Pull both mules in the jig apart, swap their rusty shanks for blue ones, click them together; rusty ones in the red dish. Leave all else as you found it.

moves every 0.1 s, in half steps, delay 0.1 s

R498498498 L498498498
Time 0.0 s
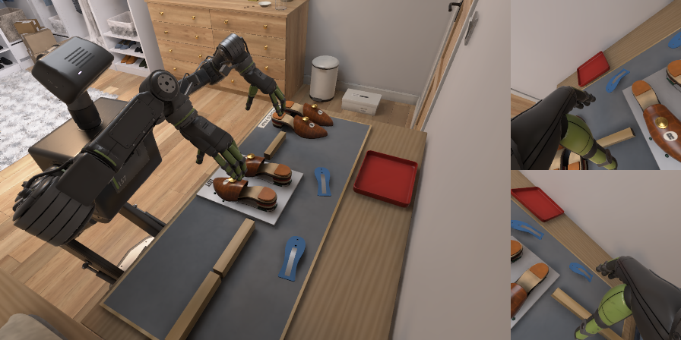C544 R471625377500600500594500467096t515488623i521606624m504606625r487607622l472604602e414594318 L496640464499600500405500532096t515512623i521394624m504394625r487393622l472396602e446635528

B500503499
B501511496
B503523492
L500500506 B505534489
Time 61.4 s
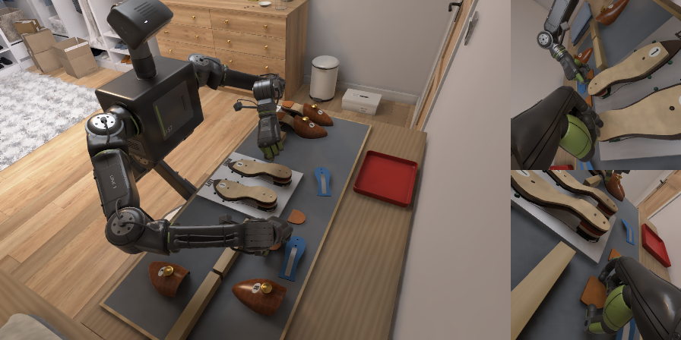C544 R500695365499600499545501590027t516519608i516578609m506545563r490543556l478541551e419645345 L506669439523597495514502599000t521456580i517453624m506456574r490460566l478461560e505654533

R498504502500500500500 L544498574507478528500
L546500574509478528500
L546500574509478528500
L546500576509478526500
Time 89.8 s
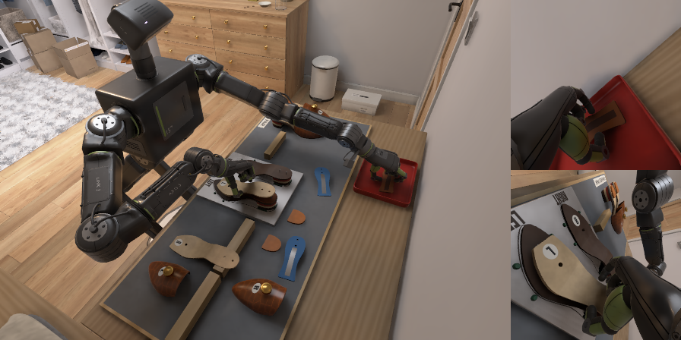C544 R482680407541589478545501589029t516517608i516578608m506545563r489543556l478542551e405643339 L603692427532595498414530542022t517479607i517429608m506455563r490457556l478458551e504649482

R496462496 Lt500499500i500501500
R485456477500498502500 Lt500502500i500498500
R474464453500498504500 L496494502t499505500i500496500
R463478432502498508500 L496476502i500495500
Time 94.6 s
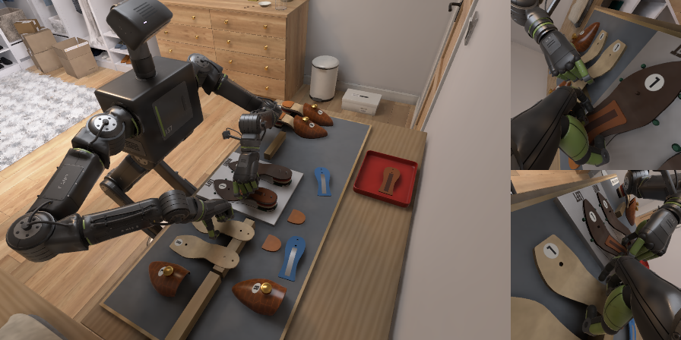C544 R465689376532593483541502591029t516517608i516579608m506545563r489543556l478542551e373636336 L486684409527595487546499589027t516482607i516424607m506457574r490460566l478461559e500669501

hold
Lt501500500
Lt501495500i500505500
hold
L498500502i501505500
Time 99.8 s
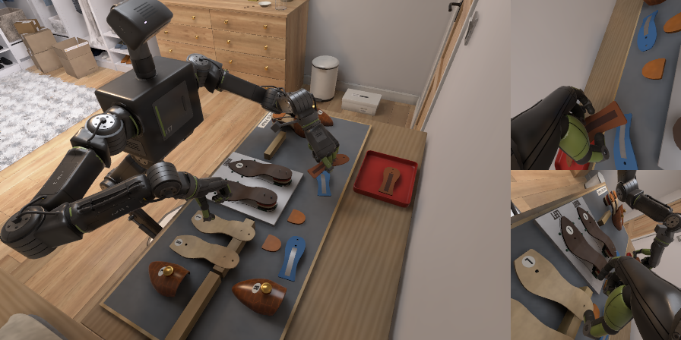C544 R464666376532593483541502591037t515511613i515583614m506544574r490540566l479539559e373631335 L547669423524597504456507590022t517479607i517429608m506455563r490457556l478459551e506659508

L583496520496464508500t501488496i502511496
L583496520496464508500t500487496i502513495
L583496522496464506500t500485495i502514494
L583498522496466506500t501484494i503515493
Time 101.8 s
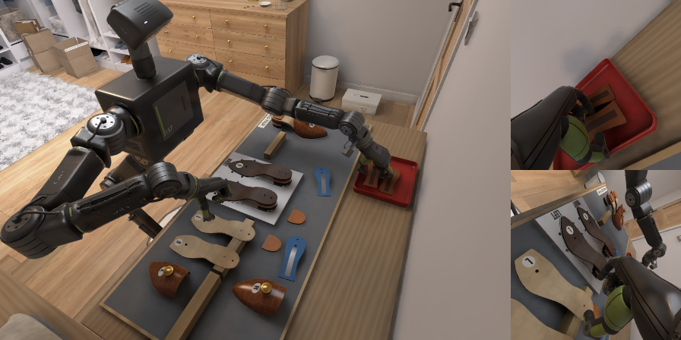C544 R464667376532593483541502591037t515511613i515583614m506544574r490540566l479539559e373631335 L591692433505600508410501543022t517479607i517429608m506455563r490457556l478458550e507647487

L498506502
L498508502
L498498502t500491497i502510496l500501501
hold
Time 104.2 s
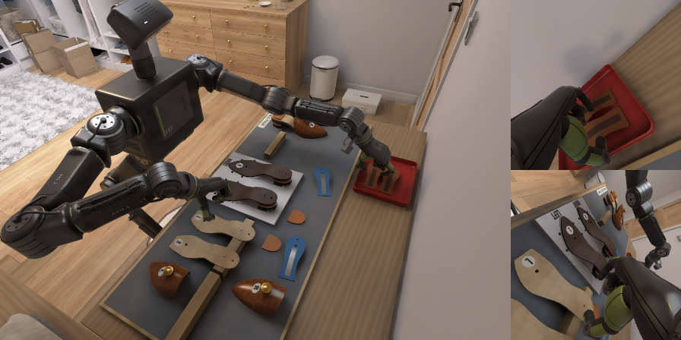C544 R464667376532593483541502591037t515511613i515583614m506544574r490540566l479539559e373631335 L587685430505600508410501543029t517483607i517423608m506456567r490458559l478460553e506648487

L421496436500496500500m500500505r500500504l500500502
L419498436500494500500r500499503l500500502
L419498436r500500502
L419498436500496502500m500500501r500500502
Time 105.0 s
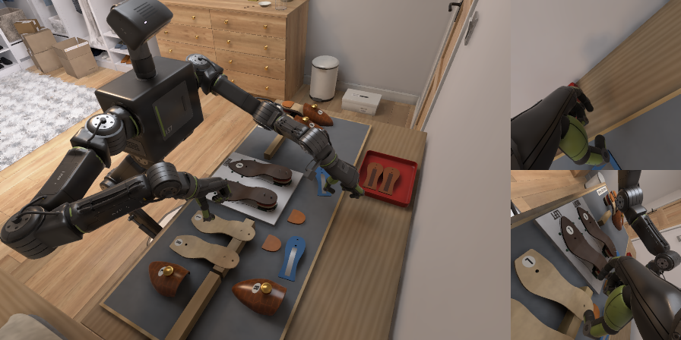C544 R464667376532593483541502591037t515511613i515583614m506544574r490540566l479539559e373631335 L556685403504600509407501536028t516483606i516423608m506457574r490459566l479461559e499655476

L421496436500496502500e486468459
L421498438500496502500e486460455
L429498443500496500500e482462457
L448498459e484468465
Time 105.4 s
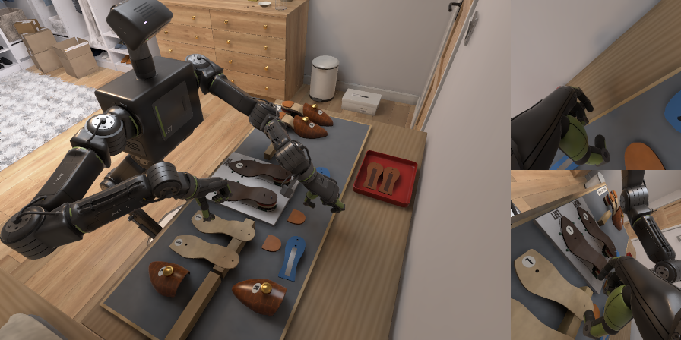C544 R464666376532593483541502591037t515511613i515583614m506544574r490540566l479539559e374631335 L537685387504599510405501533028t516483606i516423608m506457574r490459566l478461560e495647465

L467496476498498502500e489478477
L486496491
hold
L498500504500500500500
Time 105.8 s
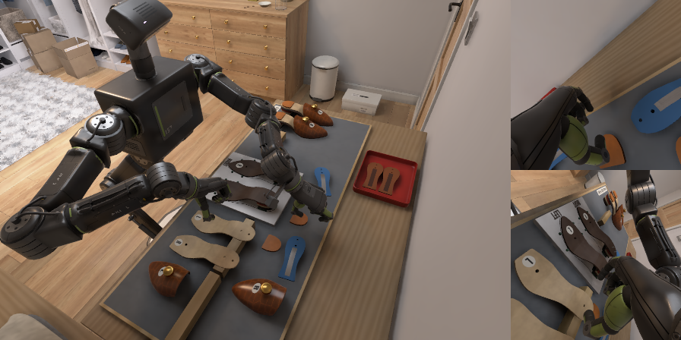C544 R464667376532593483541502591037t515511613i515583614m506544574r490540566l479539559e374631335 L531685382504600509405501531028t516483606i516423608m506457574r490459566l478461560e493645462

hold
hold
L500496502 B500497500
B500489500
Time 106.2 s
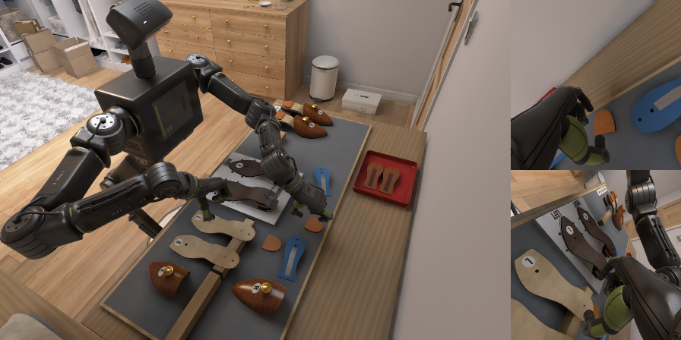C544 R464667376532593483541502591037t515511613i515583614m506544574r490540566l479539559e373631335 L531685383504600509405501531028t516483606i516423608m506457574r490459566l478461560e493645462

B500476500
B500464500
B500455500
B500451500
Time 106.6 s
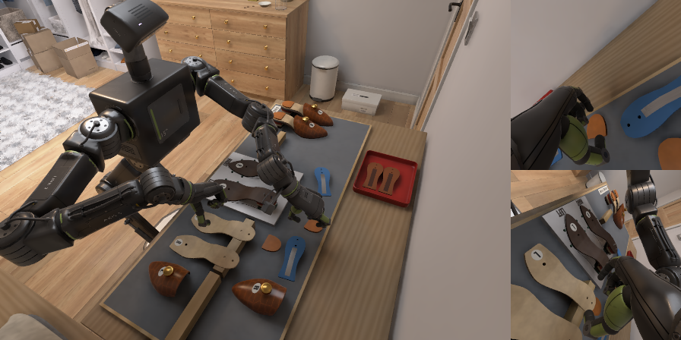C544 R460666367532593483541503591037t515511613i515583614m506544574r490540566l479539559e367631322 L526685373504600509405501531028t516483606i516423608m506457574r490459566l478461560e487645449

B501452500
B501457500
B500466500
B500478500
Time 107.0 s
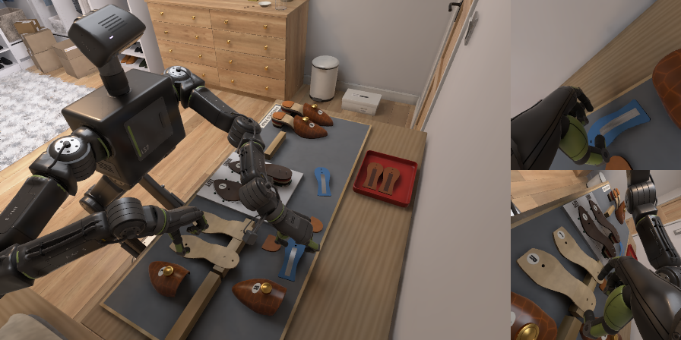C544 R450667347532593484541502591037t515511613i515583614m506544574r490540566l479539559e359631306 L517685354504599510405501531028t516483606i516423608m506457574r490459566l478461560e479645433

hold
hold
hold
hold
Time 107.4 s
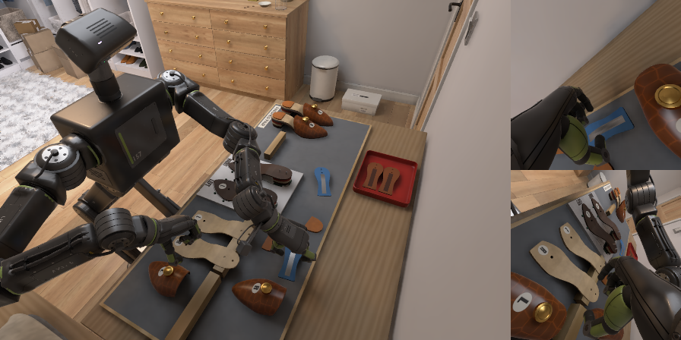C544 R449666346532593483541503591037t515511613i515583614m506544574r490540566l479539559e359631304 L516685352504600509405501531028t516483606i516423608m506457574r490459566l478461560e478645431

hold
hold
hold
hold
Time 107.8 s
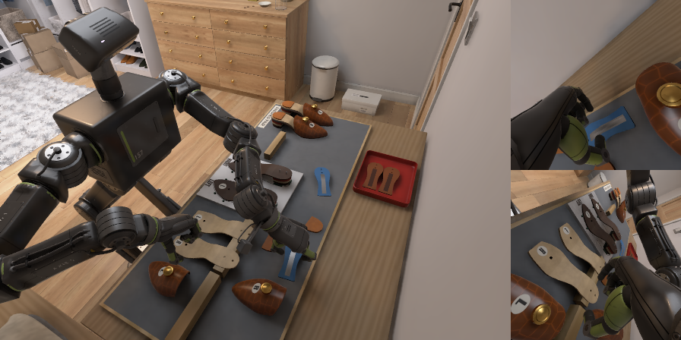C544 R449667345532593483541502591037t515511613i515583614m506544574r490540566l479539559e358631304 L515685351504599509405501531028t516483606i516423608m506457574r490459566l478461560e478645431

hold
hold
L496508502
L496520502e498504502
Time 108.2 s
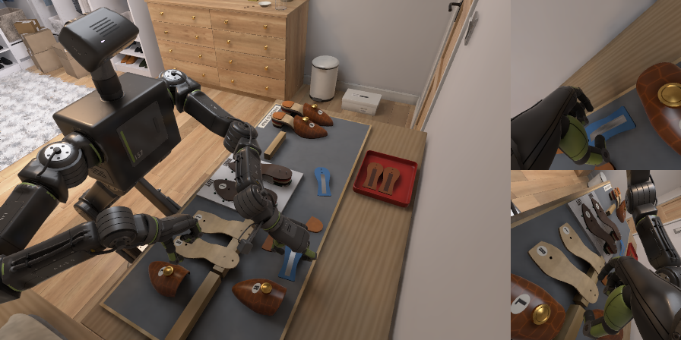C544 R449667345532593483541502591037t515511613i515583614m506544574r490540566l479539559e358631304 L515685351504600509405501531028t516483606i516423608m506457574r490459566l478461560e478645431

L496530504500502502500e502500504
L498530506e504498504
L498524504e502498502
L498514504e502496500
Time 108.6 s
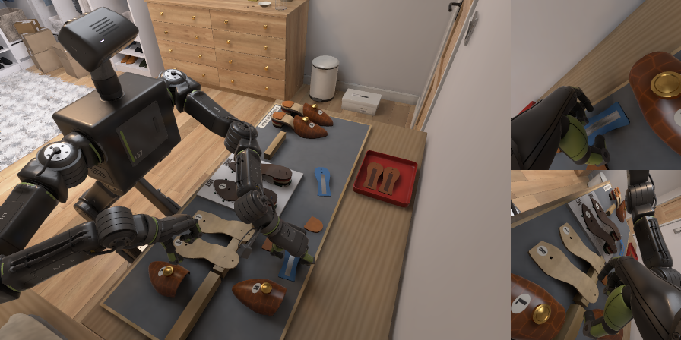C544 R449667345532593483541502591037t515511613i515583614m506544574r490540566l479539559e358631304 L515692351503600509405500532028t516483606i516423608m506457574r490459566l478461560e478645432

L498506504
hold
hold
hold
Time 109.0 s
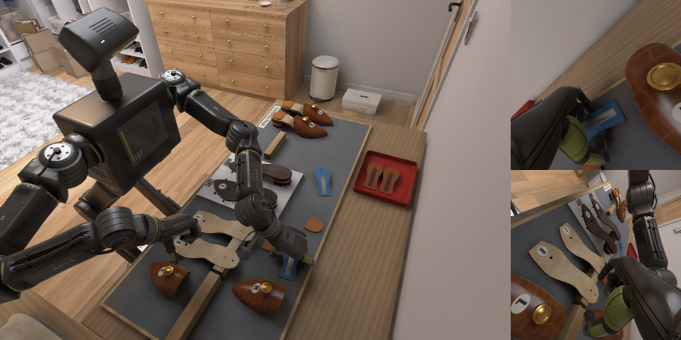C544 R449667345532593483541502591037t515511613i515583614m506544574r490540566l479539559e358631304 L515693352503600509405500532028t516483606i516423608m506457574r490459566l478461560e479645432

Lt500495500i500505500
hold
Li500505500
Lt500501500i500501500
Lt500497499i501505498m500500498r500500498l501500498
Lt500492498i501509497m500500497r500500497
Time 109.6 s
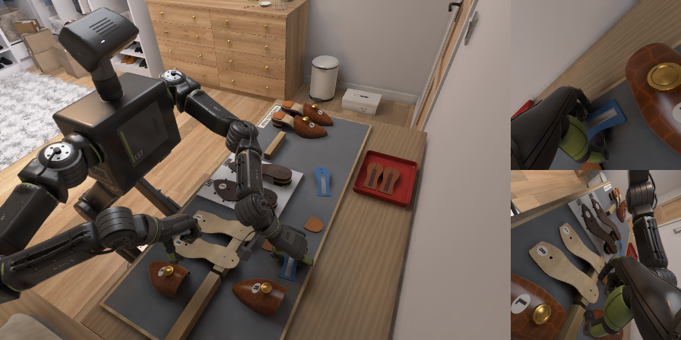C544 R449667345532593483541502591037t515511613i515583614m506544574r490540566l479539559e358631304 L515693352503600509405500532024t516480607i516427608m506457574r490459566l478461560e479645432

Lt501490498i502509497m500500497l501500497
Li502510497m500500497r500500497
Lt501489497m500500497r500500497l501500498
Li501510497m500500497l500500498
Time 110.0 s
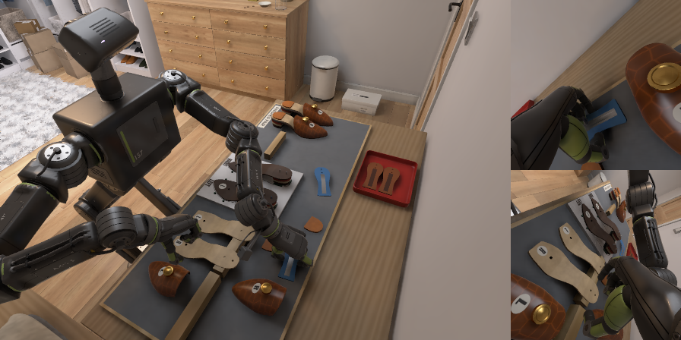C544 R449667345532593483541502591037t515511613i515583614m506544574r490540566l479539559e358631304 L515693352503600509405500532021t516479606i517429607m506457570r490460562l479461556e479645432

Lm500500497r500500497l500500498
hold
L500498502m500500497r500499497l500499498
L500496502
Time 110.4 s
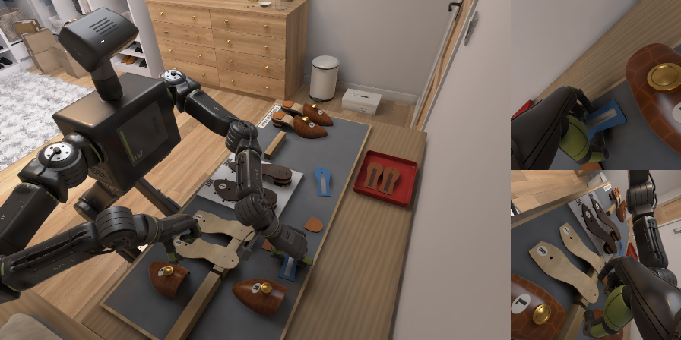C544 R449667345532593483541502591037t515511613i515583614m506544574r490540566l479539559e358631304 L515693352503600509405500532020t516478606i517429607m506457566r490459559l479460554e479645432

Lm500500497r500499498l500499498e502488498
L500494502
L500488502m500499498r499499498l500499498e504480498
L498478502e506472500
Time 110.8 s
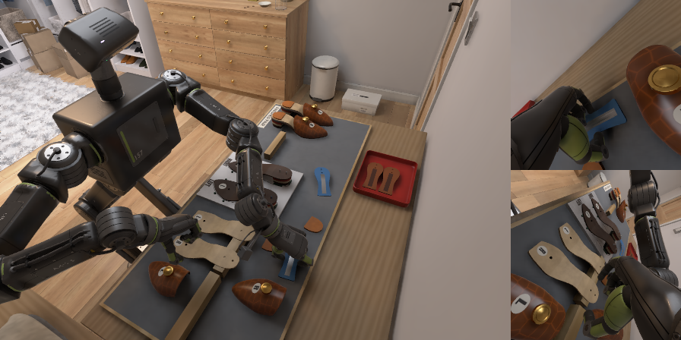C544 R449667345532593483541502591037t515511613i515583614m506544574r490540566l479539559e358631304 L515692351503600509405500532020t516478606i517429607m506456563r490458557l478459552e479642432

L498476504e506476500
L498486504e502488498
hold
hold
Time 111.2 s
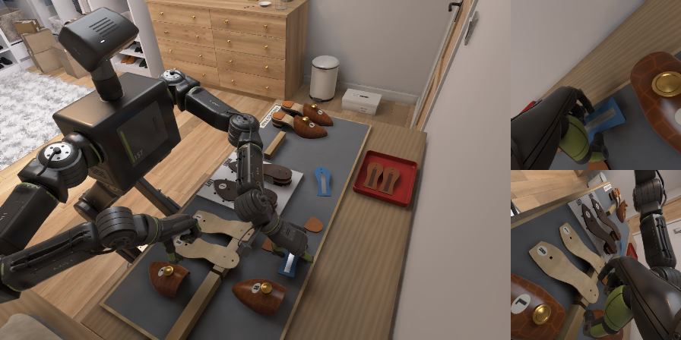C544 R449667345532593483541502591037t515511613i515583614m506544574r490540566l479539559e358631304 L515689352503600509405500532021t516478606i517429607m506456563r490458556l478459551e481639432

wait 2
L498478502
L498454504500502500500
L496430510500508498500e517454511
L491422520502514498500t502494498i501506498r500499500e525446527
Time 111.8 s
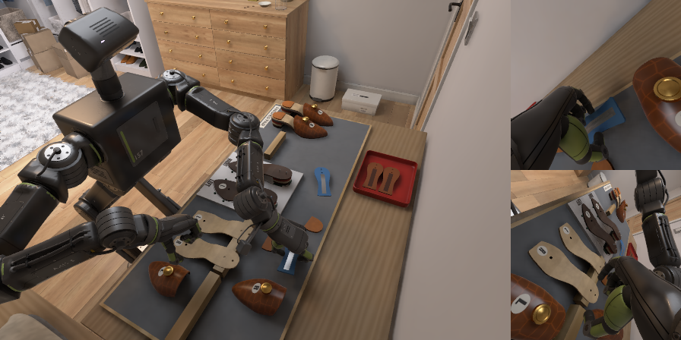C544 R449667345532593483541502591037t515511613i515583614m506544574r490540566l479539559e358631304 L514683352503600509406500533020t516478607i517430607m506456563r490458556l478459551e482634434

L486436533504524496500t501497499i500503500m500500502r500500502l501500502e532458540
L478462541506530494500m500500504r500500503l501501503
L476478543504534494500
L476492543504534494500m500500503r500501503l500501502
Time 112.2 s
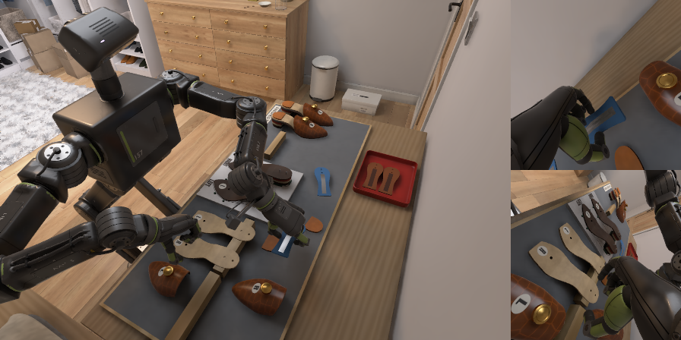C544 R449666345532593483541502591037t515511613i515583614m506544574r490540566l479539559e358631304 L511672358510599511414503550021t517478607i517429608m506456566r490458558l479459553e490628445

L478496543506534494500m500501502l500501502
L476498543506536494500
L476498545506536496500m500500501r500500501
R500496502 L476500545506534496500
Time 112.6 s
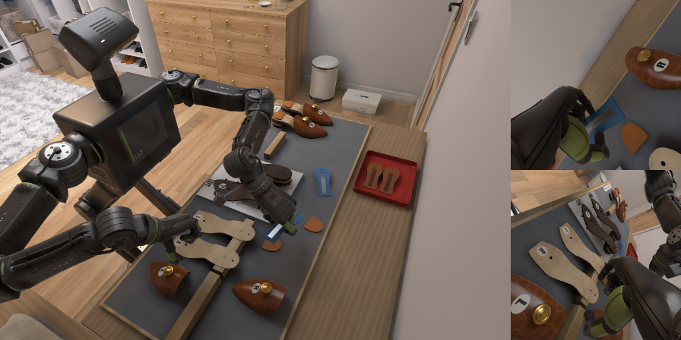C544 R449667345532593483541502591037t515511613i515583614m506544574r490540566l479539559e358631304 L507671367518598511430505571020t517478607i517429608m506457568r490459561l478460555e495629457

R502484504500502500500 L476498543504534494500
R508476510500508502500 L476498543504534494500
R525482521502520504500 L478498545506534494500
R542496530506530506500 L478500545506534494500
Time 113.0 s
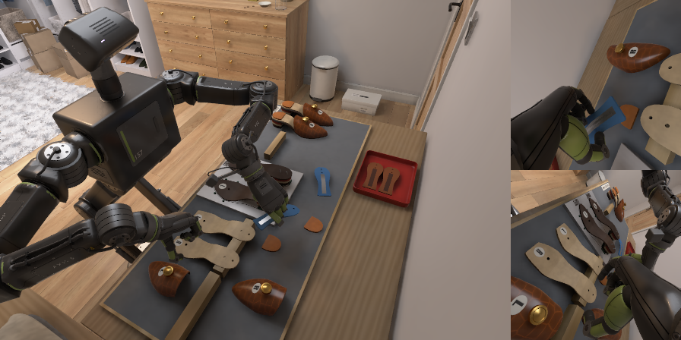C544 R450664346530594482545502589037t515511613i515583614m506544574r490540566l479539559e362631303 L502671376525596509451505587021t517478607i517429608m506456568r490459561l478460555e497629470

R550504534506534508500 L478500545506536494500
R550504534506536510500 L476498543504534494500
R548504534506536508500 L476498543504534494500
R548504534506538508500 L476498545506534494500
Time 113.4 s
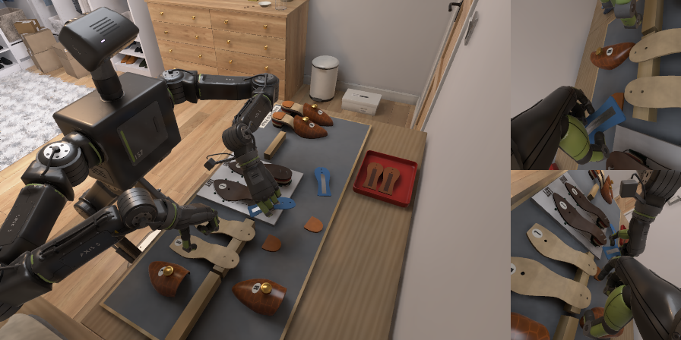C544 R459665352521596481563502577037t515511613i515583614m506544574r490540566l479539559e374632303 L498671384531595505472504596020t517478607i517429608m506456568r490459561l478460555e498629479

R548504534506538508500 L478498545506534494500
R548504534506536508500 L478498545504536494500
R548506534506536508500 L478498545504534494500
R548504534506536508500 L476498543506534494500
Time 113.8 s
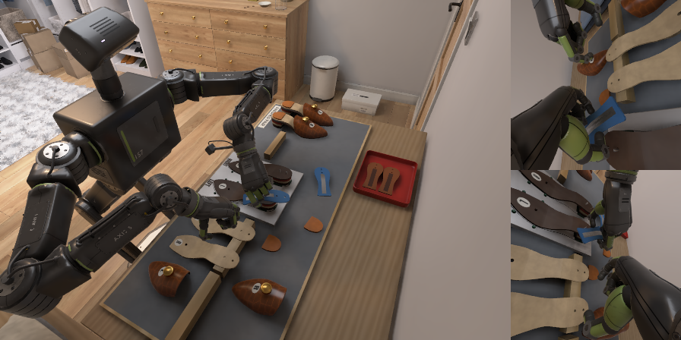C544 R470666358510598481582503557037t515511613i515583614m506544574r490540566l479539559e389634306 L494671393537593500498501600020t517478607i517429608m506456568r490459561l478460555e497628491

R548504534506536508500 L476498543506534494500
R548506532506536508500 L478502543506534494500
R548506532506538508500e566492533 L478512543504534494500
R548504530506538508500e564494537 L478524541504532494500
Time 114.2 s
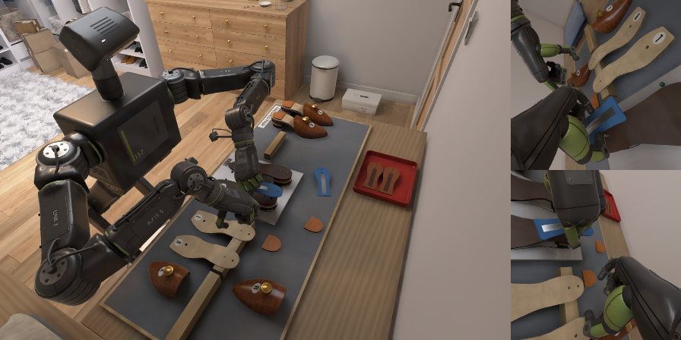C544 R481668366497599486595507530037t515511613i515583614m506544574r490540566l479539559e409634314 L489672403541591492527496596020t517478607i517429608m506456568r490459561l478460555e494627504

R548504530506536508500e562498541 L485536529504522496500
R548506532508536508500 L491538514502512500500
R548506530506536508500 L496526504
R548504530506536508500 L498508500
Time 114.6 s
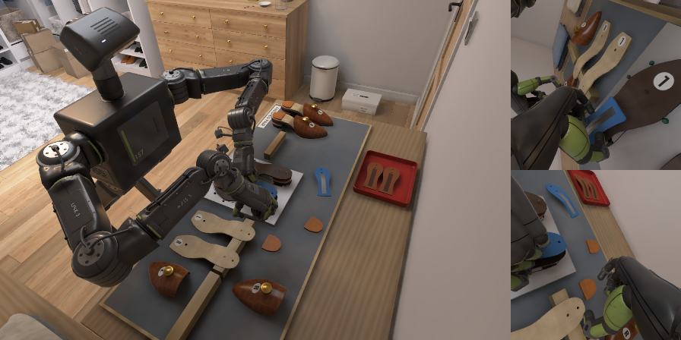C544 R492670373488599493599512503037t515511613i515583614m506544574r490540566l479539559e422633323 L486679409541590488540494591020t517478607i517429608m506456568r490459561l478460555e493630509

R546504530506536506500
R546506530506536506500
R546506530506536508500
R545506528506536508500
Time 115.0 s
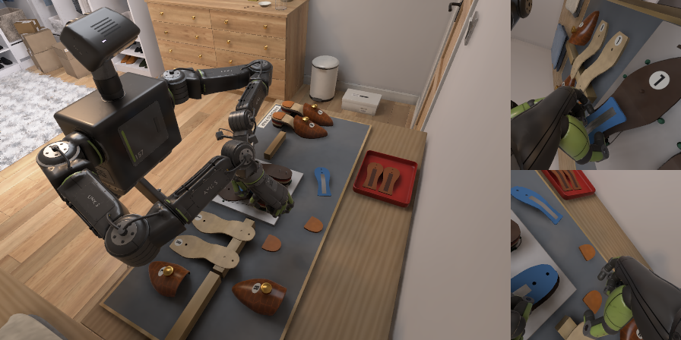C544 R502671379482598502596518477037t515511613i515583614m506544574r490540566l479539559e433633335 L486680408541590488540494591020t517478607i517429608m506456568r490459561l478460555e493630509

R541506526506532508500
R533504520504528506500
R519500511502516502500
R504498504500506500500
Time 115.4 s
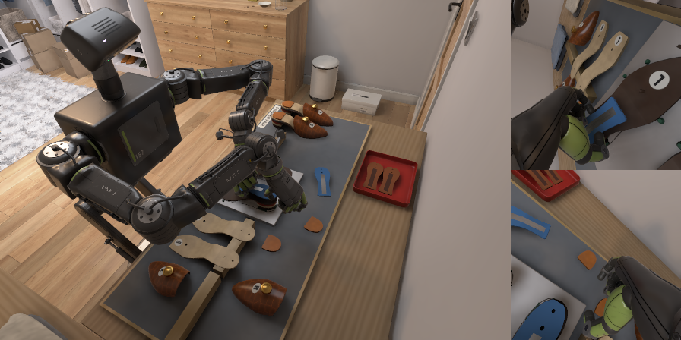C544 R511673385478597510587525457037t515511613i515583614m506544574r490540566l479539559e439632345 L486680409541590488540494591020t517478607i517429608m506456568r490459561l478460555e493630509

hold
hold
hold
hold
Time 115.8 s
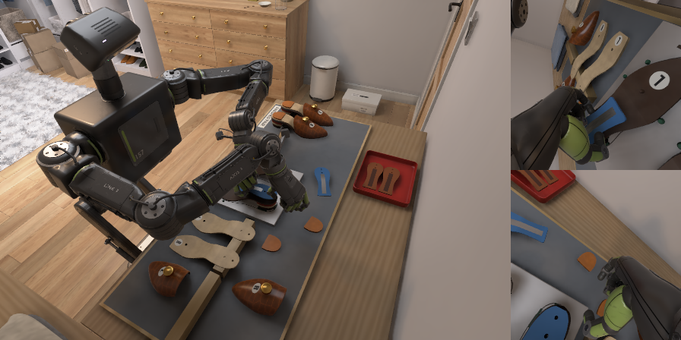C544 R511673385478597511586524456037t515511613i515583614m506544574r490540566l479539559e439632345 L486680408541590488540494591020t517478607i517429608m506456568r490459561l478460555e493630508

R498498498 L498500498
R498498496
hold
L496498498
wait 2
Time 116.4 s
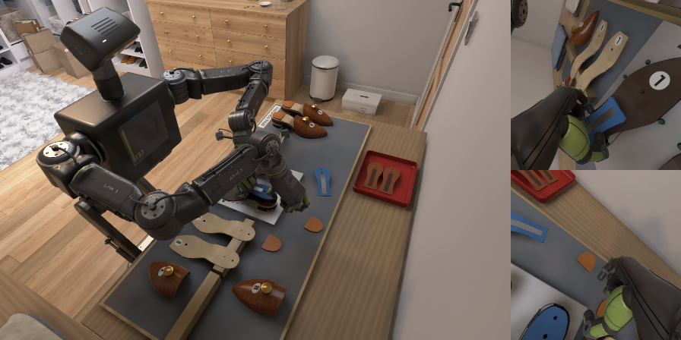C544 R511673385478597511587524456037t515511613i515583614m506544574r490540566l479539559e439632345 L486680408541590488540494591020t517478607i517429608m506456568r490459561l478460555e493630508

L498502496504504490500
L496504494505506482500
hold
hold
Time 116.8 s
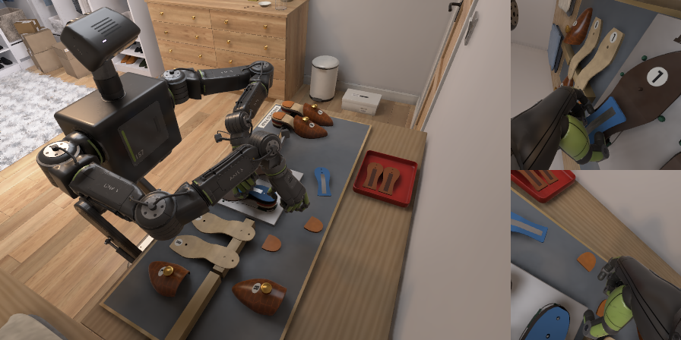C544 R511673385478597511587524456037t515511613i515583614m506544574r490540566l479539559e439632345 L486681408548587489542489590020t517478607i517429608m506456568r490459561l478460555e493630506

L498498500500500498500
hold
Lt500495499i501506498
hold
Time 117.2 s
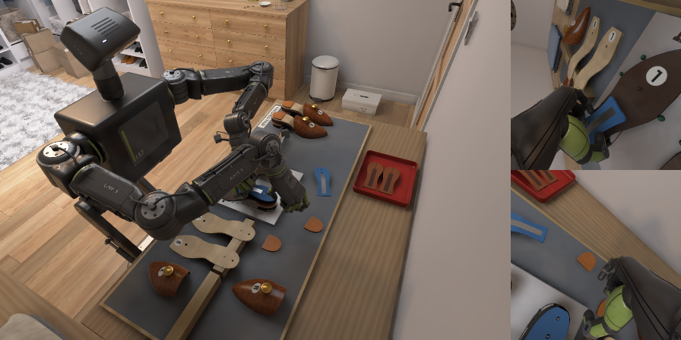C544 R511673385478597511587524456037t515511613i515583614m506544574r490540566l479539559e439632345 L486681408549587489542488590020t517478607i517429608m506456568r490459561l478460555e493631506

L498498500496502494500t500494498i501507497m500500499r500500499l501499499
L498500500493502488500t500493498i501507498
L498500500494500490500t500492497m500500498r500499498l500499498
Lt500491497i501508497r500499498
